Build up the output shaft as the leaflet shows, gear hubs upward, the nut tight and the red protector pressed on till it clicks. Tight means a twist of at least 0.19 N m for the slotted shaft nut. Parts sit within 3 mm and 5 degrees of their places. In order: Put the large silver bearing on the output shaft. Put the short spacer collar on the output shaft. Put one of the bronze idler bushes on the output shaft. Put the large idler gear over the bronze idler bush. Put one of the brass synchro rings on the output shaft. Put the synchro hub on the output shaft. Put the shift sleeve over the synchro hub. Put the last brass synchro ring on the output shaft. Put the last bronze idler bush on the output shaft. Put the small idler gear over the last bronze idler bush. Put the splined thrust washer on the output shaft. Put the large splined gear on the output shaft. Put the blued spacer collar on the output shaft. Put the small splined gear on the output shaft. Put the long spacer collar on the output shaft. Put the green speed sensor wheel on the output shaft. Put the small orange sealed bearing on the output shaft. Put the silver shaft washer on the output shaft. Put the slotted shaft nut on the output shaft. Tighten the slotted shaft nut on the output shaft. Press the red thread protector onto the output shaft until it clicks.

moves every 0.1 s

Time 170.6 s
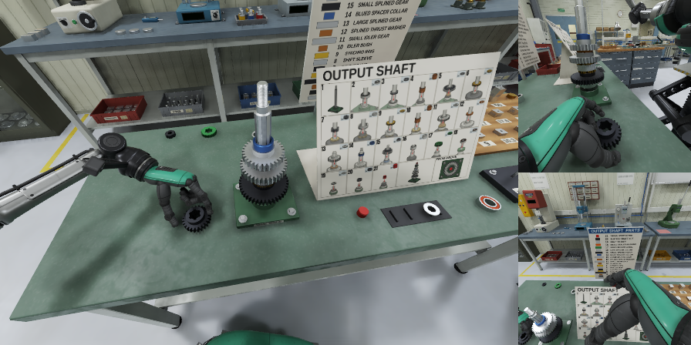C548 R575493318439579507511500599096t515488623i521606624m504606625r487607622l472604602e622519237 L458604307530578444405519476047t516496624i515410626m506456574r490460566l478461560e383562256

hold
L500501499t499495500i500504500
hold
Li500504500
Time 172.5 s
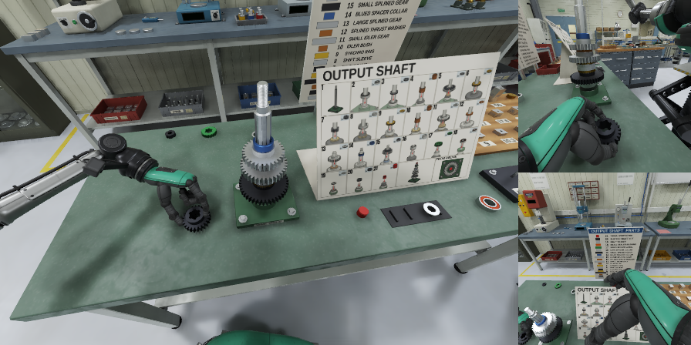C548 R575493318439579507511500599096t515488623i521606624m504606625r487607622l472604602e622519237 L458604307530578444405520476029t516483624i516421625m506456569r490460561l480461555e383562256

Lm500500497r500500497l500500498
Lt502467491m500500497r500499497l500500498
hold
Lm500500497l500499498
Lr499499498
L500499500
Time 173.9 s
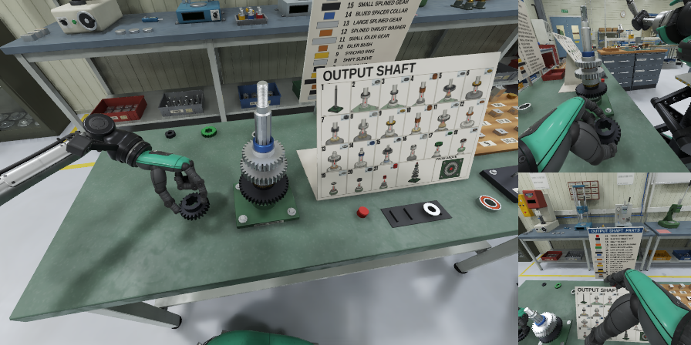C548 R575493318439579507511500599096t515488623i521606624m504606625r487607622l472604602e622519237 L460590309532578446406519472029t515483624i516421625m506455563r490457556l478459551e382558257

L516458515500488499500
L519455517500487500500
L520452518500486500500
L520452518500487500500
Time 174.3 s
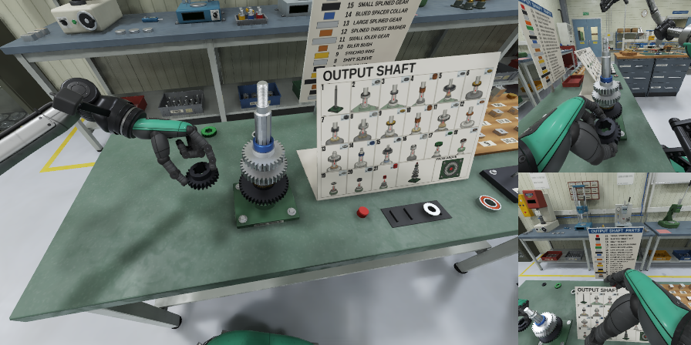C548 R575493318439579507511500599096t515488623i521606624m504606625r487607622l472604602e622519237 L468572316542577452413519455029t515483624i516421625m506455563r490457556l478459551e382555260

L520452517500488499500e506491515
L520452517500490499500e508491518
L520451516500492500500e512491523
L520451516500494500500e516492526
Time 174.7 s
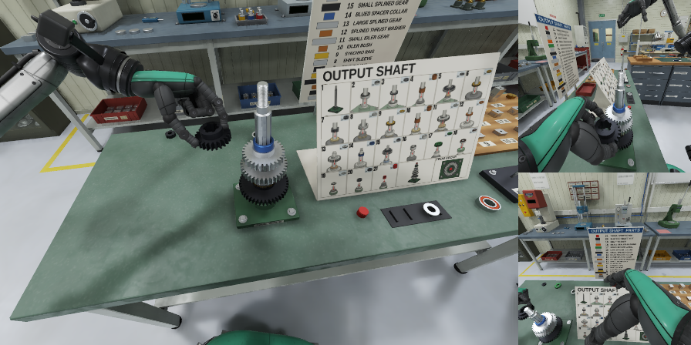C548 R575493318439579507511500599096t515488623i521606624m504606625r487607622l472604602e622519237 L477553323547577458419519444029t515483624i516421625m506455563r490457556l478459551e386552267

L521451515501496500500e519490528
L521452512501497499500e520488527
L520456509e520487525
L518461506500498499500
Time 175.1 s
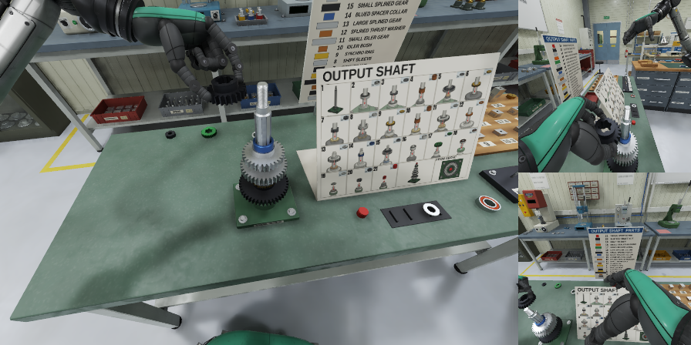C548 R575494318439579507511500599096t515488623i521606624m504606625r487607622l472604602e622519237 L485535328549577460421520442029t515483624i516421625m506455563r490457556l478459551e394548278

L516468502500498500500t505467490
L514475499500498500500
L511482498
L508488498501498499500
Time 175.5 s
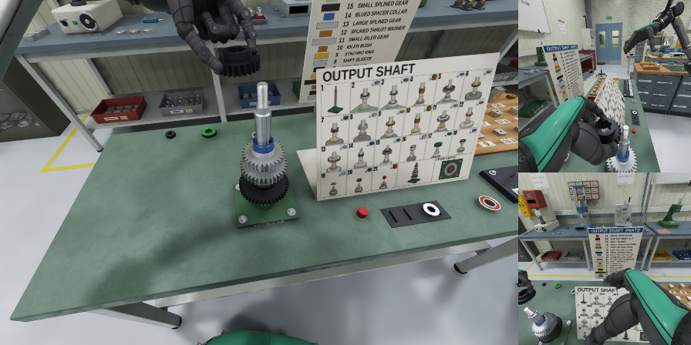C548 R575494318439579507511500599096t515488623i521606624m504606625r487607622l472604602e622519237 L491526328549577460422519440029t517483624i516421625m506455563r490457556l478459551e399543284

L504494498
hold
L500499500500500500500
L500499500
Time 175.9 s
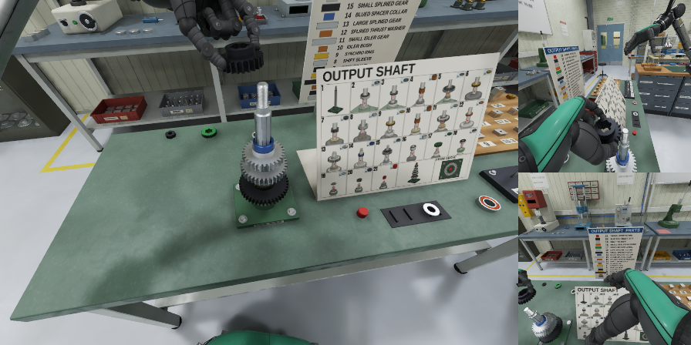C548 R575494318439579507511500599096t515488623i521606624m504606625r487607622l472604602e622519237 L492525328550577461423520439029t517482624i516421625m506455563r490457556l478459551e399543284

hold
hold
hold
L503498495500500501500
L507498490501500502500
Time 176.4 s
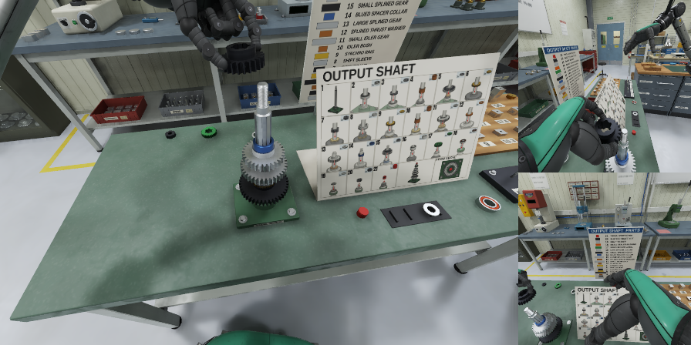C548 R575494318439579507511500599096t515488623i521606624m504606625r487607622l472604602e622519237 L492525327550578461423519439029t517482624i516421625m506455563r490457556l478459551e400543284

L513498483502499503500
L516500479502499503500
L515508480502499503500
L511517484
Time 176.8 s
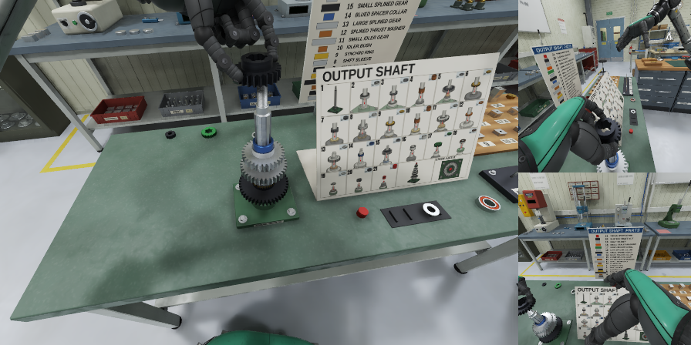C548 R575494318439579507511500599096t515488623i521606624m504606625r487607622l472604602e622519237 L498527320547581464423518439029t517482624i516421625m506455563r490457556l478459551e399542284

L506523491
L502524497500500500500e492507492
L500520500
L499515500
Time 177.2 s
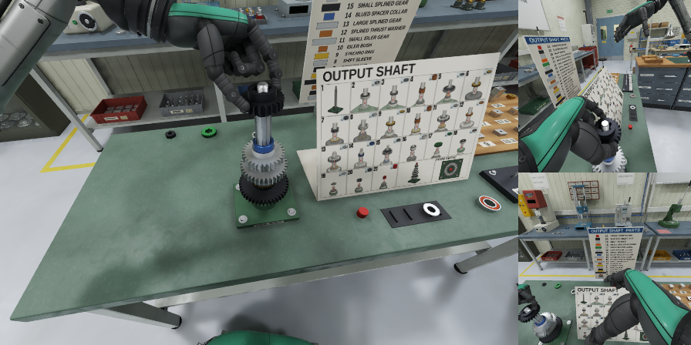C548 R575494318439579507511500599096t515488623i521606624m504606625r487607622l472604602e622519237 L499536318547581464423517439029t517482624i516421625m506455563r490457556l478459551e396545281

L500511499
L500510500
L500511500t502467491
L499513499
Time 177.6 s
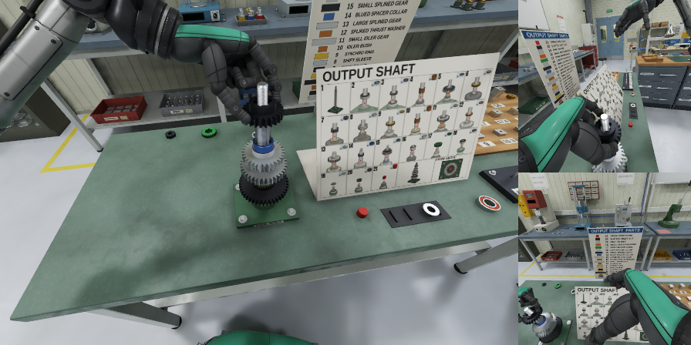C548 R575494318439579507511500599096t515488623i521606624m504606625r487607622l472604602e622519237 L499541318547581464423517439029t517482624i516421625m506455563r490457556l478459551e395548280

L499518499
L499521500
L499521500
L499517500
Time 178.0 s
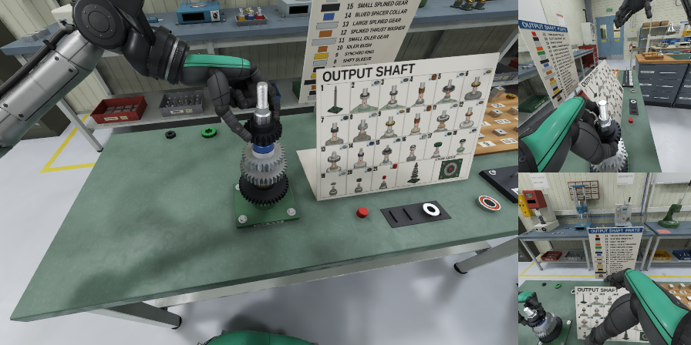C548 R575494318439579507511500599096t515488623i521606624m504606625r487607622l472604602e622519237 L499550318547581464423517439029t517482625i516421625m506455563r490457556l478459551e394551277

L499512500
L499509500
L499504500
hold
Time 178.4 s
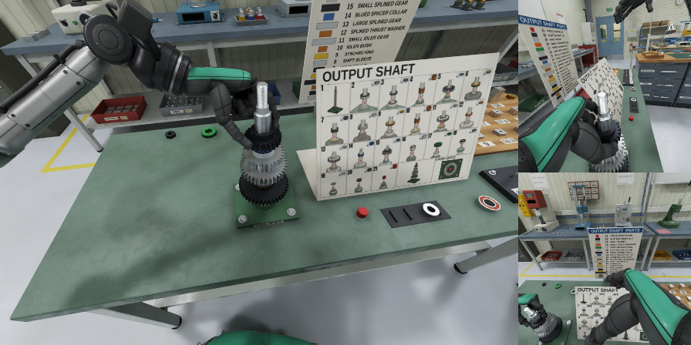C548 R575494318439579507511500599096t515488623i521606624m504606625r487607622l472604602e622519237 L499553318547581464423518439029t517482625i516421625m506455563r490457556l478459551e393552276

hold
L500500500t501475494i502526495
Lt500491499i500509499
Lt500501500i500499500
L500499500t500501500i500499500
Lt500501500i500499500
L499498501t500502500i500498500
L494497506t500506500i500495500m500501502r500501501l500501501
L488496515t499507499m500501505r500501502l501502502
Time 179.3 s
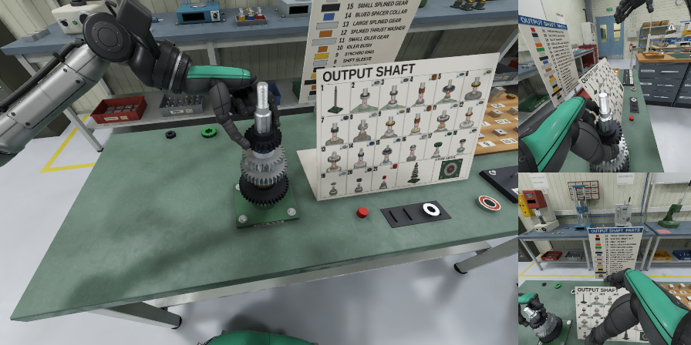C548 R575494318439579507511500599096t515488623i521606624m504606625r487607622l472604602e622519237 L498553319547581464423518439036t518487625i516417626m506455563r490457556l478459552e393552276

L483498528499498501500t498509500i499491500m500500506r500502506l501501505
L482503539499495501500t498504500i499496500m500500506r500500505l500501505
L487514545498492502500i499499500m500500506r500501503l500500503
L494525547497489502500t499497500m500501505r500501505l500500504e511502509
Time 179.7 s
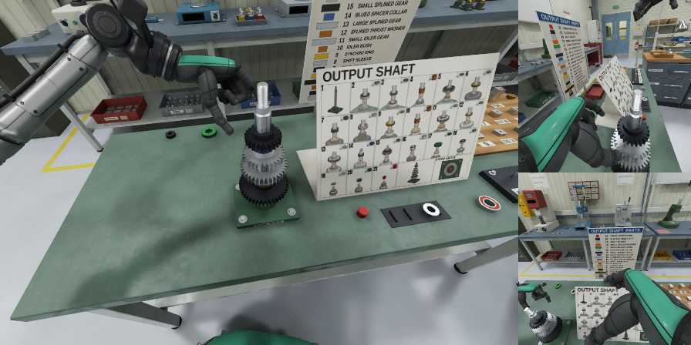C548 R575494318439579507511500599096t515488623i521606624m504606625r487607622l472604602e622519237 L492554333548581466427515434046t515494625i515410626m506456571r490459562l478461557e396552279

L498532547496488502500i500504500
L498534547496487502500t500497500i500503500
L498534547496487502500t501487499i501513500m500500498r500500499l501500499
L498533548497486502500t500497500i500503500m500500501r499500500l501500500
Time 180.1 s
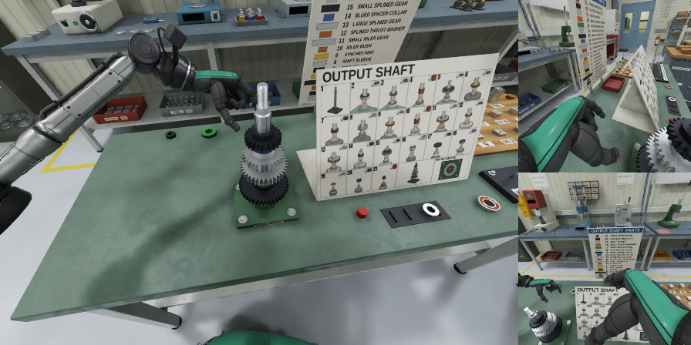C548 R575494318439579507511500599096t515488623i521606624m504606625r487607622l472604602e622519237 L491568353551580469438509422036t515488624i515417626m506457573r490460566l479461559e403555284

L499533548497486501500t500498500i500502500m500500501
L499533547496487501500i499500499r500500501
L499534545496487501500i500502500
L499535542497488501500t500499500i500502500
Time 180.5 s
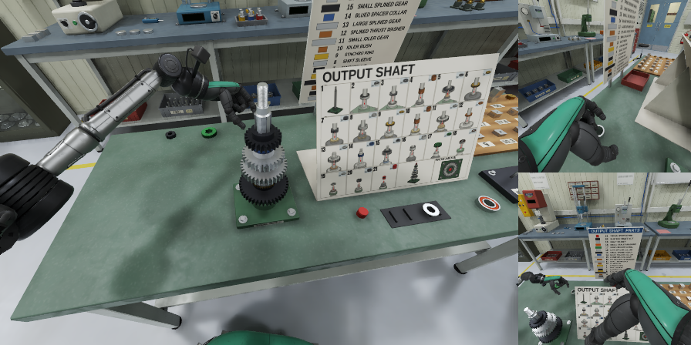C548 R575494318439579507511500599096t515488623i521606624m504606625r487607622l472604602e622519237 L491581372555579473453503412033t515486624i515420625m506457574r490460566l479461560e414557289

L499536535498489501500t500496500i500504500m500500499
L499535528498492501500t499500500i500501500m500499500
L499530517499495500500e517503505
L500523508500497500500t500501500e509503502
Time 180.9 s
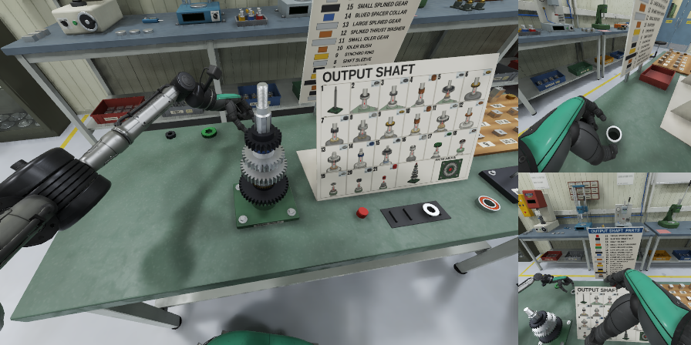C548 R575494318439579507511500599096t515488623i521606624m504606625r487607622l472604602e622519237 L491595383557578476462499407031t515485624i515422625m506456574r490460566l479461560e425558293

L500513502
Lm500501500
hold
L500500500
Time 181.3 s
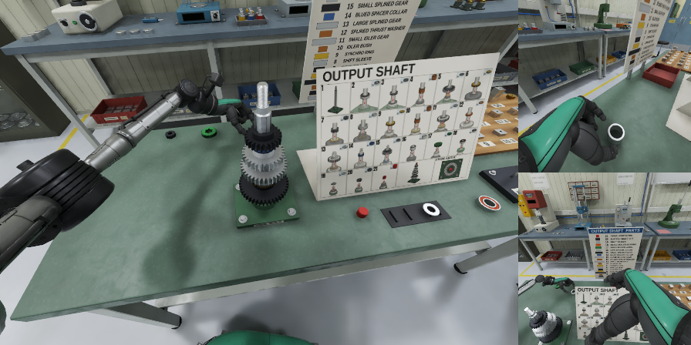C548 R575494318439579507511500599096t515488623i521606624m504606625r487607622l472604602e622519237 L491598384557579477464499407031t515485624i515422625m506457574r490460566l479461560e425559293

hold
hold
hold
L504502498t500503500i500497500
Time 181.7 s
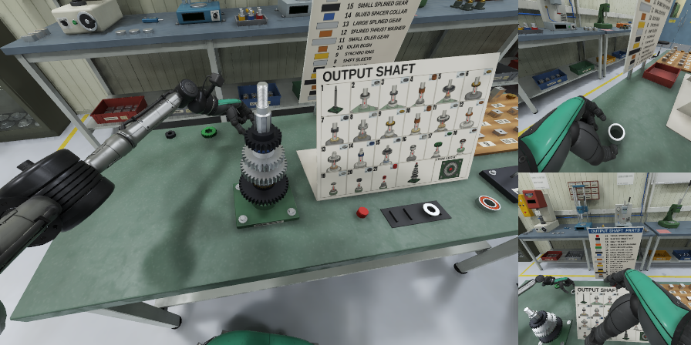C548 R575494318439579507511500599096t515488623i521606624m504606625r487607622l472604602e622519237 L491598384557579477464499407031t515485624i515421625m506457574r490460566l479461560e425559293

L509505497
L512509495501500500500t500502500
L512512495
L508513496
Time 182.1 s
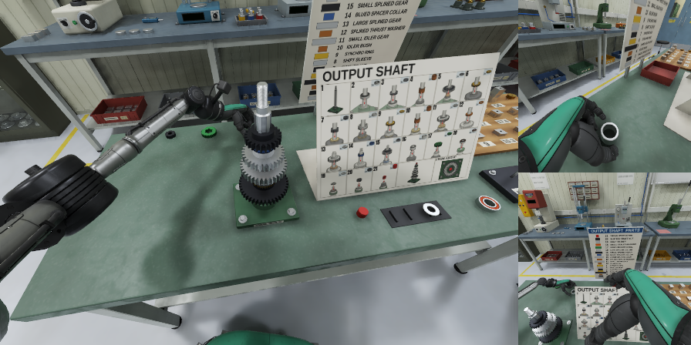C548 R575494318439579507511500599096t515488623i521606624m504606625r487607622l472604602e622519237 L495602382557579478464500407035t515488624i515419625m506457574r490460566l479461560e426561292

L504510498
L501505500
hold
hold
Lt500497500i500503500
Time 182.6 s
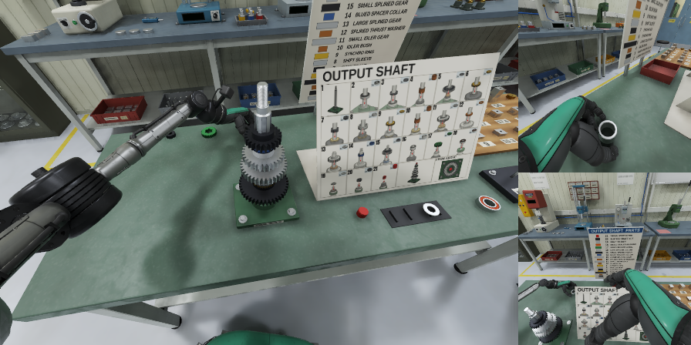C548 R575494318439579507511500599096t515488623i521606624m504606625r487607622l472604602e622519237 L496604382557579478464500407034t515487624i515419625m506457574r490460566l479461560e427562292

Lt500494500i500505500
Li500505500
Lt500496500i500505500
Lt500496500i500505500
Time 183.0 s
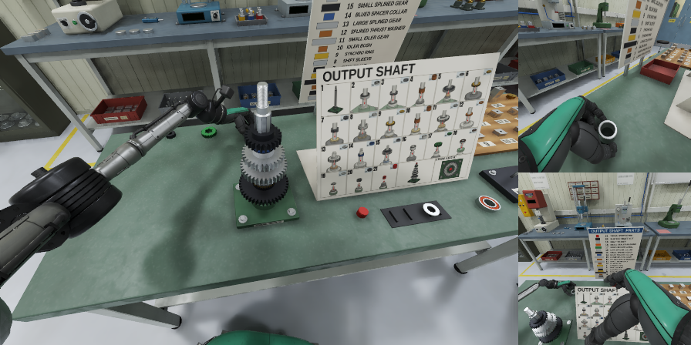C548 R575494318439579507511500599096t515488623i521606624m504606625r487607622l472604602e622519237 L496604382557579478464500407025t515482624i515425625m506457574r490460566l479461560e427562292

Lt500496500i500505500
Lt500496500i500505500
Lt500496500i500505500
Lt500499500i500501500
Lt501492498i501509498m500500499r500500499l500500499
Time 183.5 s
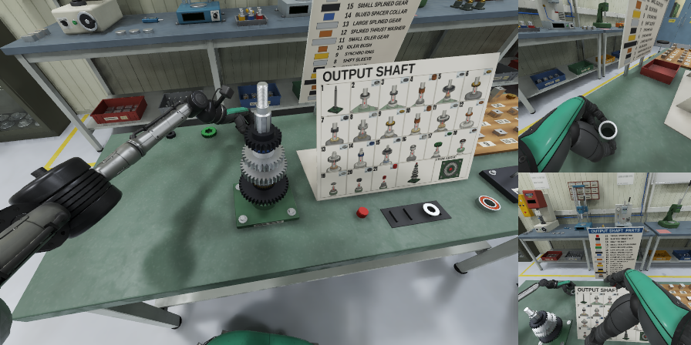C548 R575494318439579507511500599096t515488623i521606624m504606625r487607622l472604602e622519237 L496604382557579478464500407020t515478625i515429626m506457574r490460566l479461560e427562292

Lt501483496i502517495m500500497r500500497l500500497
Lt502477494i503523493
Lm500500497r500500497l501500497
Lt502477493i503523493m500500497r500500497
Lm500500497l501499498
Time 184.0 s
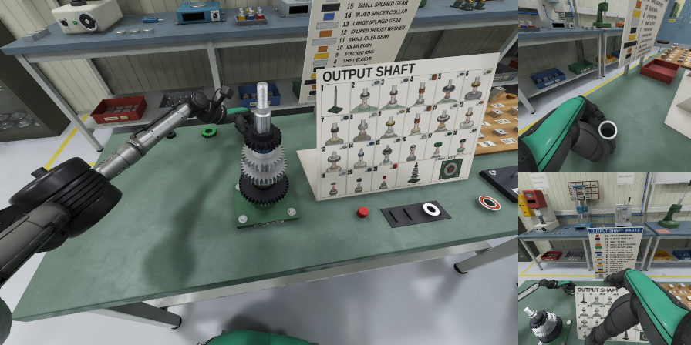C548 R575494318439579507511500599096t515488623i521606624m504606625r487607622l472604602e622519237 L496604382557579478464500407017t515476624i515431625m507457569r490460561l479461556e427562292

Lm500500497r500500497l500500498
hold
Lt502478494m500500497r500499497l500500498
L499495500
L499486499m500500497l500499498
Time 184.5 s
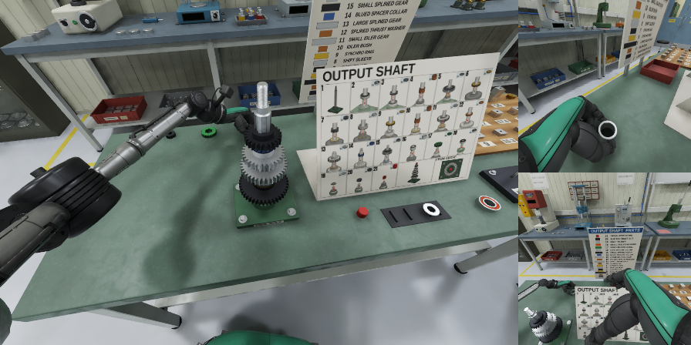C548 R575494318439579507511500599096t515488623i521606624m504606625r487607622l472604602e622519237 L496603382557579478464500407018t515476624i515431625m507457565r490459558l479460553e427562292

L500472496
L500461490500501500500m500499498r499499499l500499499
L499454481
L498453472500502500500e467487492
